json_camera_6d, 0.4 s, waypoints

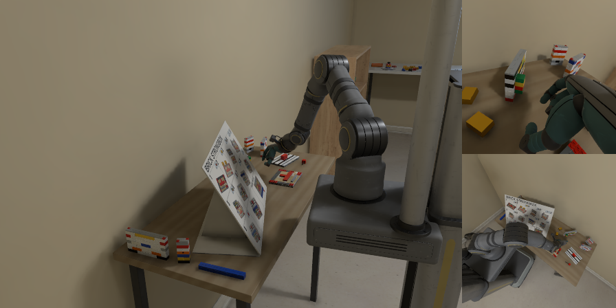R 131 37 1560, -52 82 25, -12 -36 92, 22, tips 13 15 90, 13 64 92, 5 37 62. Base. Camera 654, -3 -93 -37
{"arm": {"position": [0.131, 0.037, 1.560], "rotation": [-0.846, -0.451, -0.284, -0.118, -0.361, 0.925], "gripper": 0.022, "thumb": [0.013, 0.015, 0.090], "index": [0.013, 0.064, 0.092], "middle": [0.005, 0.037, 0.062]}, "base": [0.000, 0.000, 0.000]}

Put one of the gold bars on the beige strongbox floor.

{"arm": {"position": [0.103, 0.050, 1.549], "rotation": [-0.851, -0.448, -0.275, -0.107, -0.365, 0.925], "gripper": 0.023, "thumb": [0.013, 0.015, 0.091], "index": [0.013, 0.064, 0.092], "middle": [0.005, 0.037, 0.062]}, "base": [0.000, 0.000, 0.000]}
